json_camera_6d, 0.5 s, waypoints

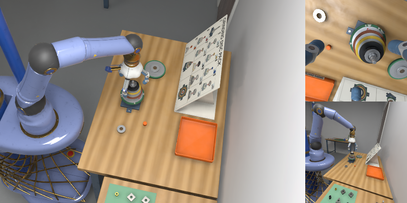R -93 -76 1445, -8 51 86, 32 -80 51, 103, tips 0 -60 147, 52 30 147, -51 30 147. Base. Camera 1402, 8 -51 -86
{"arm": {"position": [-0.093, -0.076, 1.445], "rotation": [-0.942, -0.320, 0.100, 0.324, -0.798, 0.508], "gripper": 0.103, "thumb": [0.000, -0.060, 0.147], "index": [0.052, 0.030, 0.147], "middle": [-0.051, 0.030, 0.147]}, "base": [0.000, 0.000, 0.000]}

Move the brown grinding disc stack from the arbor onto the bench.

{"arm": {"position": [-0.089, -0.086, 1.464], "rotation": [-0.769, -0.580, 0.269, 0.633, -0.635, 0.443], "gripper": 0.104, "thumb": [0.000, -0.059, 0.147], "index": [0.051, 0.030, 0.146], "middle": [-0.051, 0.030, 0.147]}, "base": [0.000, 0.000, 0.000]}
